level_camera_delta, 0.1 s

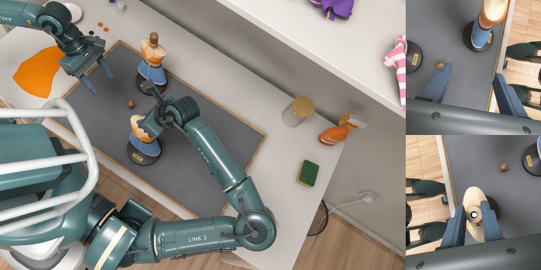R -22 792 350, -43 86 26, 53 1 85, 22. L -152 787 453, 43 86 -26, -52 -1 -86, 59. Base. Camera 1074, 17 92 36, 98 -18 0

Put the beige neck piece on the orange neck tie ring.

R500505500500500500497 L500500500
